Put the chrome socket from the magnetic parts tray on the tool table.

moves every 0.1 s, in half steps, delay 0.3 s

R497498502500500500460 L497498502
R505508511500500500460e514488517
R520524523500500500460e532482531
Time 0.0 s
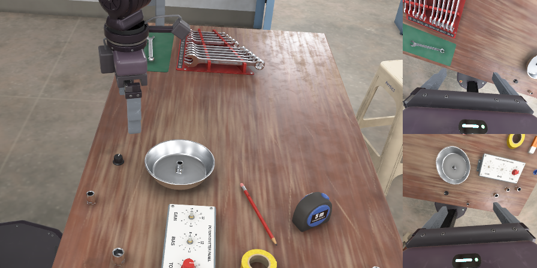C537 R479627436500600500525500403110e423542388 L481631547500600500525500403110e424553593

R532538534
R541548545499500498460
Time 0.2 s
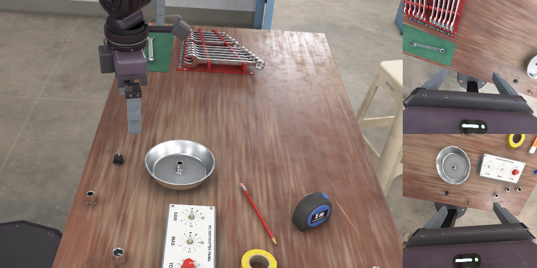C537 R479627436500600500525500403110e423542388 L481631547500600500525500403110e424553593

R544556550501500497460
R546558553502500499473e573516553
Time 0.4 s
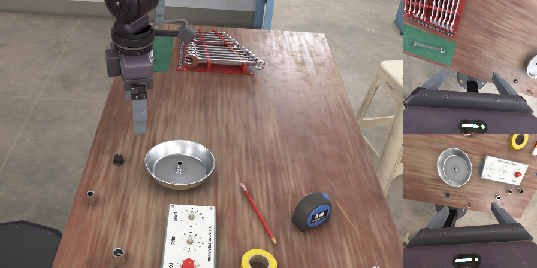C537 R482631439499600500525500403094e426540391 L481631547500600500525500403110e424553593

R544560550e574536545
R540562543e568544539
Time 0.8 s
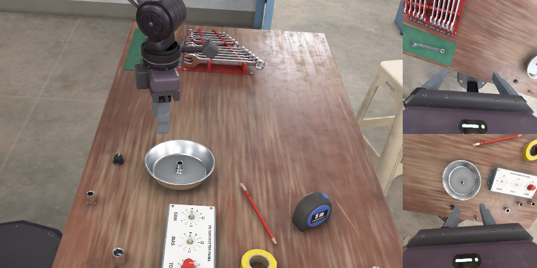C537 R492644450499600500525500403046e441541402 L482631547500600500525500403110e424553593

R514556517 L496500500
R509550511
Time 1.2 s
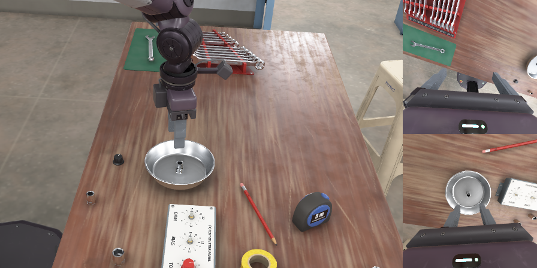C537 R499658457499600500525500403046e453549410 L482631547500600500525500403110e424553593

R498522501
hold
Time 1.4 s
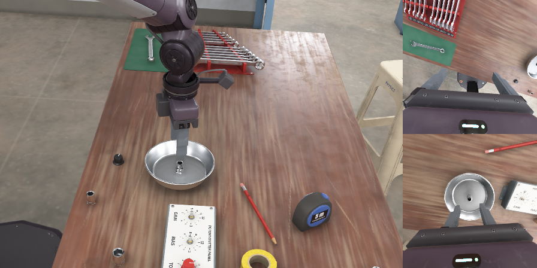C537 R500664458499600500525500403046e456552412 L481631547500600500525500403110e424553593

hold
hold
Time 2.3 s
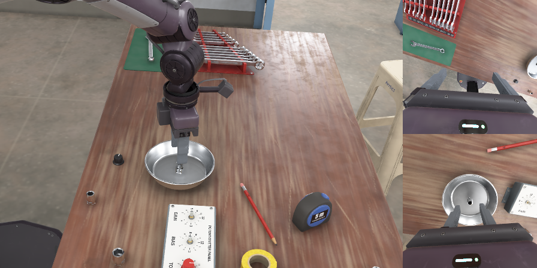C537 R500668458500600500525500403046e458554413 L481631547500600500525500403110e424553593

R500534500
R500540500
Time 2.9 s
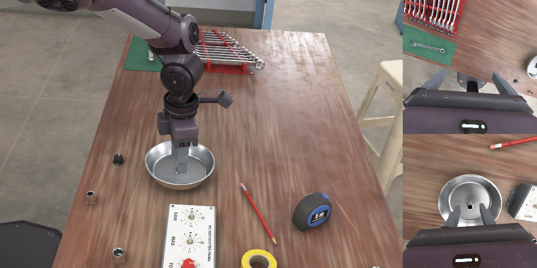C537 R501675458500600500525500403046e460557415 L481631547500600500525500403110e424553593

hold
hold
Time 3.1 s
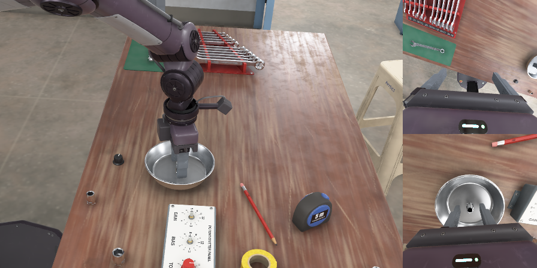C537 R501678458500600500525500403046e461559415 L481631547500600500525500403110e424553593

R497496499499500498460
R497496499499500498460
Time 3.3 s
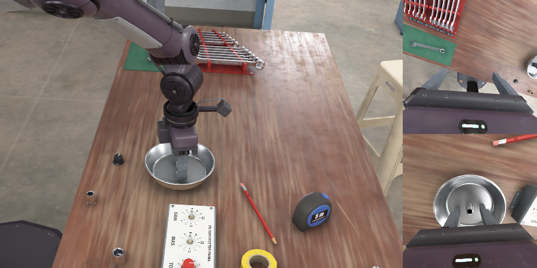C537 R501679458500600500525500403046e461560416 L481631547500600500525500403110e424553593

R496498500500500500460
hold
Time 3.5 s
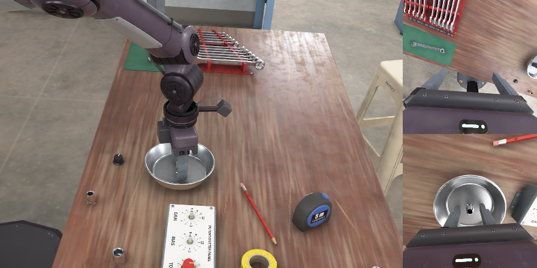C537 R501679458500600500525500403046e461560416 L481631547500600500525500403110e424553593

R498498501500500500460
R498498501500500500470
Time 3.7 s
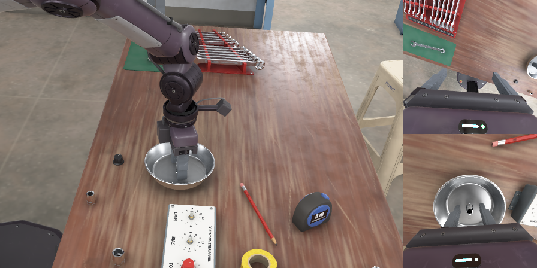C537 R501679458500600500525500403046e461560416 L481631547500600500525500403110e424553593

hold
hold
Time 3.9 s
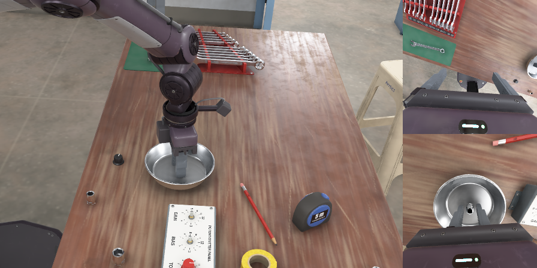C537 R500679458500600500525500403023e461560416 L481631547500600500525500403110e424553593

hold
hold
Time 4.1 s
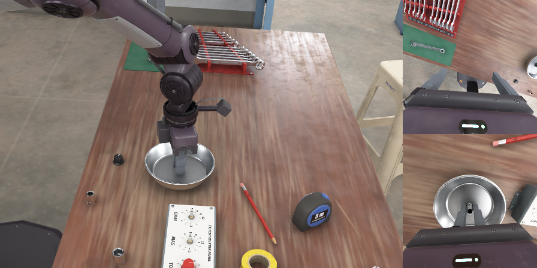C537 R501679458500600500525500403016e461560416 L481631547500600500525500403110e424553593

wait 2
R498484501
R498468501
R496458500
R496454500
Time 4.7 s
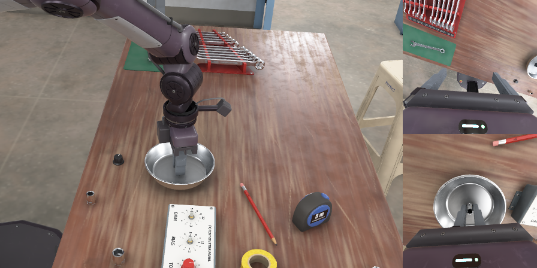C537 R501679458500600500525500403016e461560416 L481631547500600500525500403110e424553593

R498456501
R498462501
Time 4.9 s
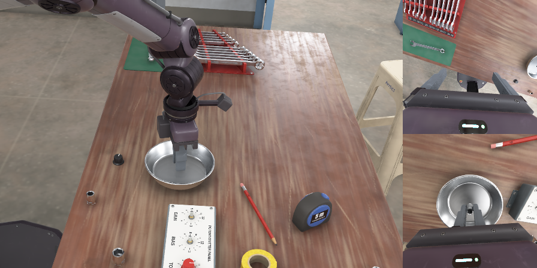C537 R501675458500600500525500403016e460558415 L481631547500600500525500403110e424553593

R498478501
hold
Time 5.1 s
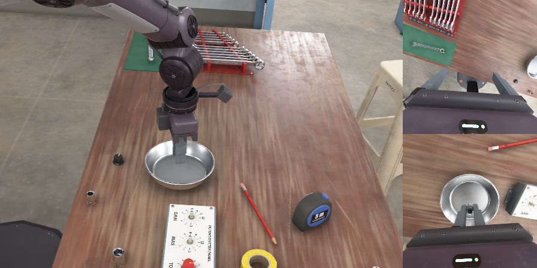C537 R500670458500600500525500403016e458556414 L481631547500600500525500403110e424553593

hold
hold
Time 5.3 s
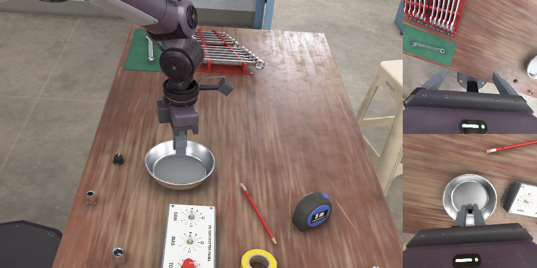C537 R501666458500600500525500403016e457554413 L481631547500600500525500403110e424553593

R479498483
R460496464
R444494450
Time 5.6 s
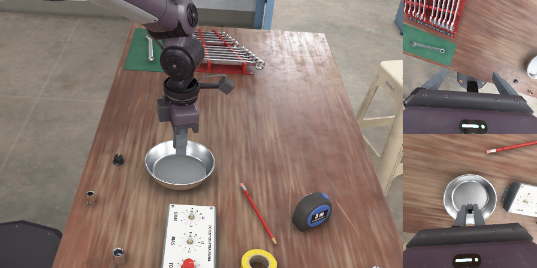C537 R501666458500600500525500403016e457553413 L481631547500600500525500403110e424553593

R436496441
R434498438
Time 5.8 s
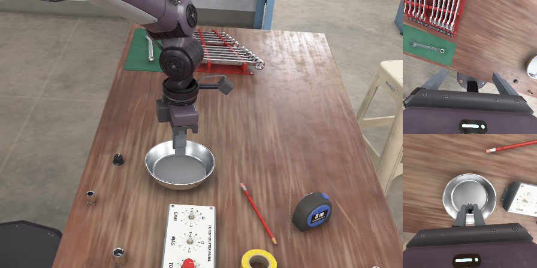C537 R499666456500600500525500403016e456553411 L482631547500600500525500403110e424553593

R435502440
R445520452
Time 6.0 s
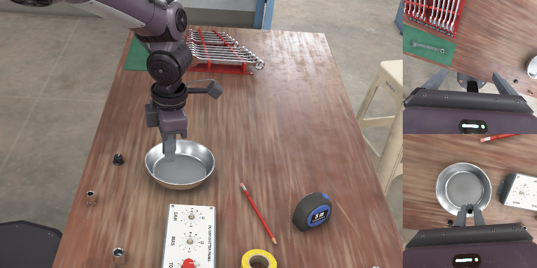C537 R493666451500600500525500403016e452553405 L481631547500600500525500403110e424553593

R460538464
R477548479
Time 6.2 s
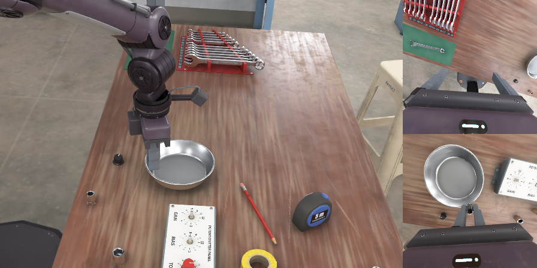C537 R486666444500600500525500403016e445554396 L481631547500600500525500403110e424553593

R488550493
R496542500
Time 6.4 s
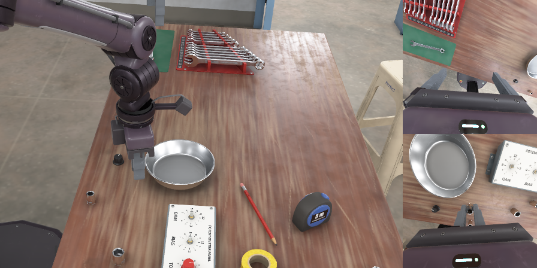C537 R480668438500600501525500403016e440556390 L481631547500600500525500403110e424553593

R498532501
R498524501
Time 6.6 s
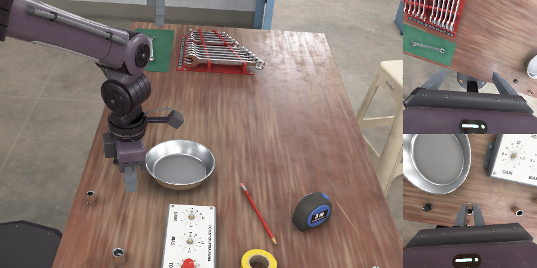C537 R477673436500600500525500403016e440559389 L481631547500600500525500403110e424553593

R496516500
R498506501
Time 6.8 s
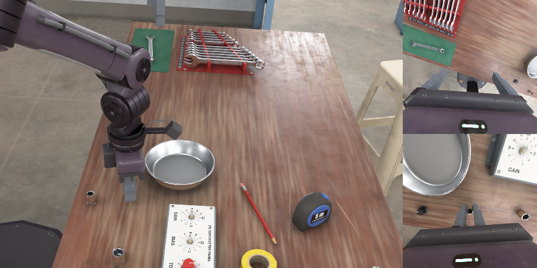C537 R477678436500600500525500403016e442561390 L482631547500600500525500403110e424553593

hold
hold
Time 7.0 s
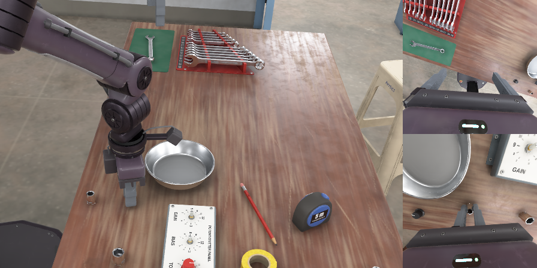C537 R477682436500600500525500403016e444562391 L481631547500600500525500403110e424553593

R498500501500500500522
hold
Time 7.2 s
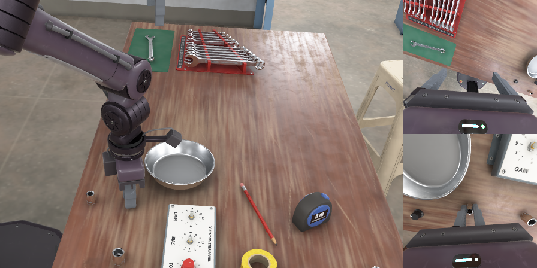C537 R477682436500600500525500403016e444562391 L481631547500600500525500403110e424553593

hold
hold
hold
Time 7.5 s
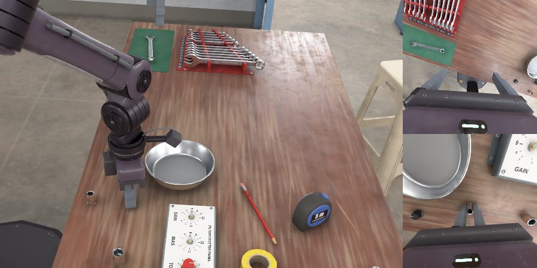C537 R477682436500600500525500403016e444562391 L481631547500600500525500403110e424553593

hold
R496494500
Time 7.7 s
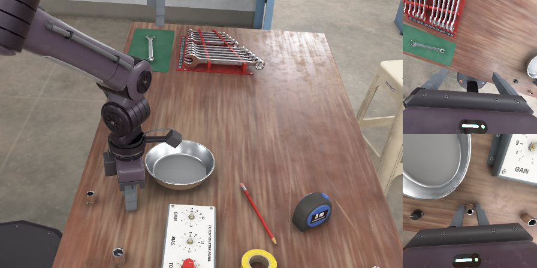C537 R477683436500600500525500403034e444562391 L481631547500600500525500403110e424553593

R497474499
R498450501
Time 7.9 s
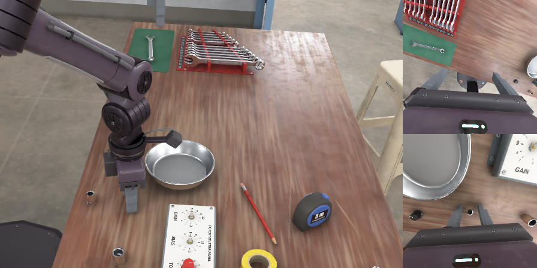C537 R477683436500600500525500403038e444562391 L481631547500600500525500403110e424553593

R497432502
R496422500500500500540
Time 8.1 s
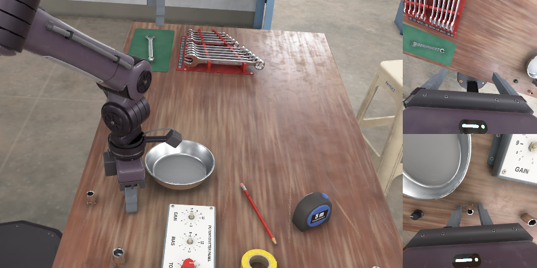C537 R477682436500600500525500403038e444562391 L481631547500600500525500403110e424553593

R497422499500500500540
R498428501500500500540
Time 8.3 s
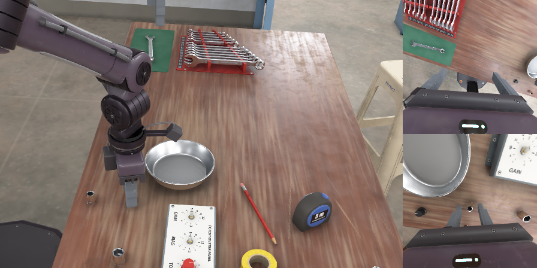C537 R477677436500600500525500403038e441560389 L482631547500600500525500403110e424553593

R498438501498500501540
R497450499498500501540
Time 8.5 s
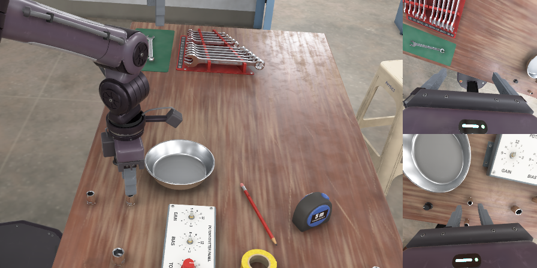C537 R477668436500600500525500403038e437558387 L481631547500600500525500403110e424553593

R496470500500500500540
R497490502500500500532
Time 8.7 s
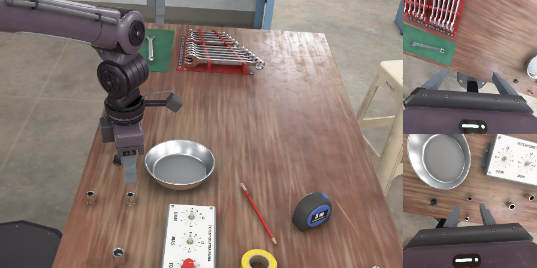C537 R477660436501600501525500403053e433556385 L481631547500600500525500403110e424553593

hold
hold
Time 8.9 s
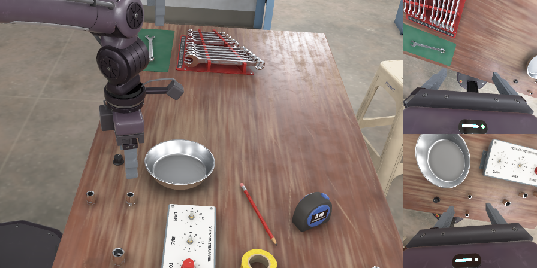C537 R477655436500600500525500403078e432555385 L481631547500600500525500403110e424553593

R497498499
hold
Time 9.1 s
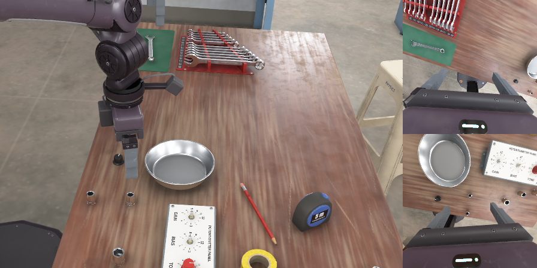C537 R477654436500600500525500403104e431555385 L481631547500600500525500403110e424553593

hold
hold
